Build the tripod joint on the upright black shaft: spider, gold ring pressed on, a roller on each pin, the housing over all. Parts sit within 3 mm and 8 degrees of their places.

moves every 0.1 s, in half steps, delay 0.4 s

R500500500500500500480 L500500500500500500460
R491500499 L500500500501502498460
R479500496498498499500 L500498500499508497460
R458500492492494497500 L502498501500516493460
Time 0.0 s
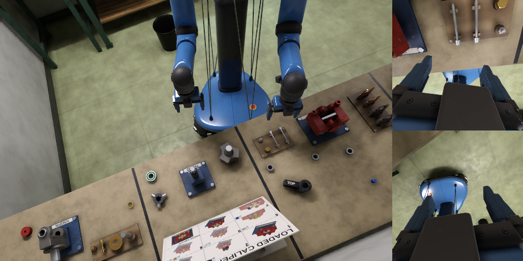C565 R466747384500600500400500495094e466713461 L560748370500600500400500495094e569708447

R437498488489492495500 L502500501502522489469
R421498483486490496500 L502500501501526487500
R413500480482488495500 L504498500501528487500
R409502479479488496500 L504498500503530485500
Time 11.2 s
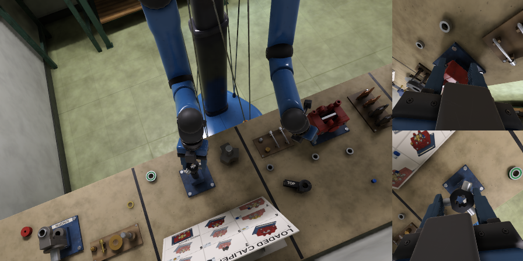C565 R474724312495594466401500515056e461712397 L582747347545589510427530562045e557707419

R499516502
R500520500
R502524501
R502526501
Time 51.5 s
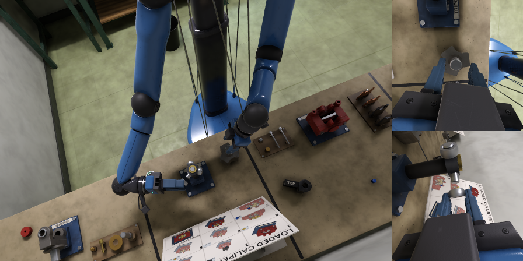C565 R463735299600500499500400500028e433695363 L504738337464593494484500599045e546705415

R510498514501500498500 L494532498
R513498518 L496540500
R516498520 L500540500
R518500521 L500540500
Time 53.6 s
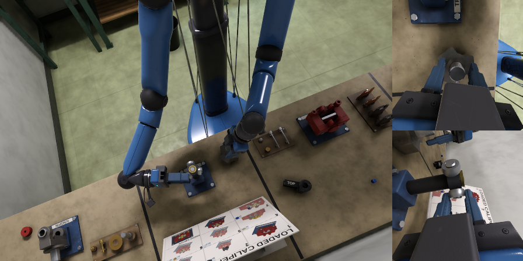C565 R468735305600500498500400500028e439702373 L503752337464593494484500599045e546706417

L499500502500500500469
hold
hold
hold
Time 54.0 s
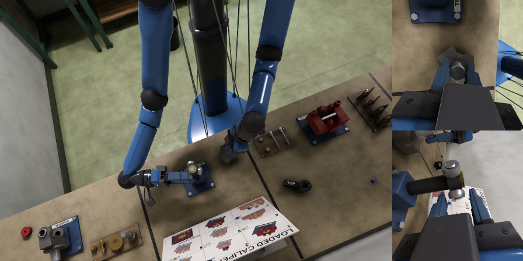C565 R468735306600500499500400500045e439702373 L504752337464593494484500599026e546705416

R500500500
hold
hold
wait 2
R492498490 L500488500
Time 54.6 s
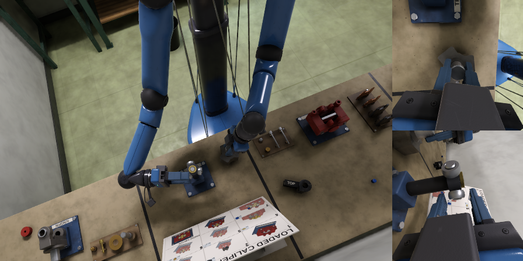C565 R468735306600500499500400500045e439702373 L504752337464593494484500599026e546706417

R481498478500502500540 L498474499
R468496458501508506540 L494446494500502500500
R458490442501516510540 L490424494499504502500
R455482433499522513540 L485406490497504501500
R457478434500524514540 L480400487497504501500
R466480450500520512527 L473400483500504500500
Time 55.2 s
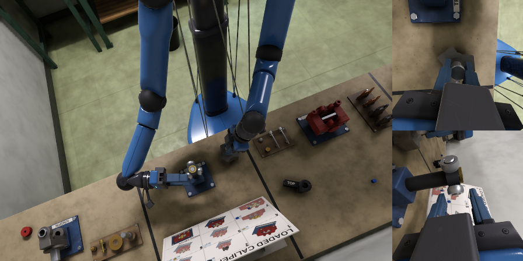C565 R466735303600500498500400500045e437700370 L503750337465593495484499599026e546705416

R477486469500512507500 L467406477500506500500
R490494486501506503500 L459410471
R498498496 L454416468499504502500
L447426464499504502500
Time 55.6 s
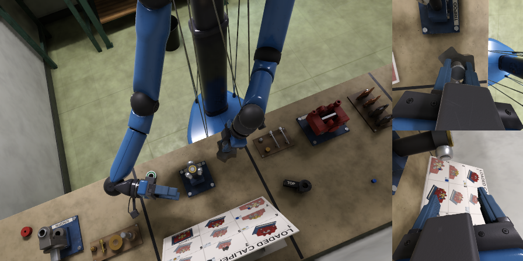C565 R457732288598509483509400499081e432695364 L500732335465593495487500599026e544702410

L440438459499504502500
L439456458499504502500
L438478460
L444500462500502500500
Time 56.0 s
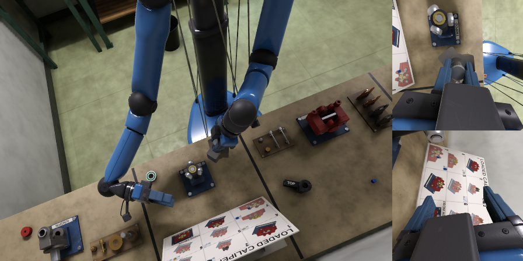C565 R454730284597512478512401498094e431694364 L492713328465594497491500600026e537692398

L451514466
L467518477
L481514488497500501500
L493504496
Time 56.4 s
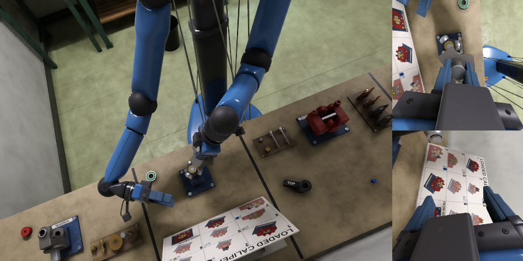C565 R454730284597512478512401498094e431694364 L478705319464593498493500600026e529680388

L498496499
hold
hold
hold
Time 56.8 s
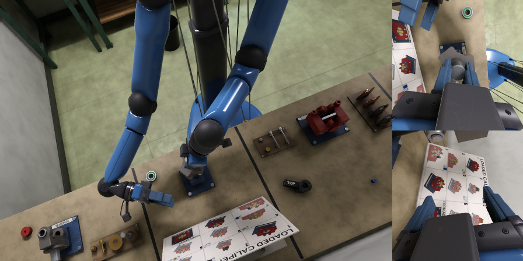C565 R454730284597512478512401498094e431694364 L469710313464593498495500600026e524672385

hold
hold
R501496503
hold
hold
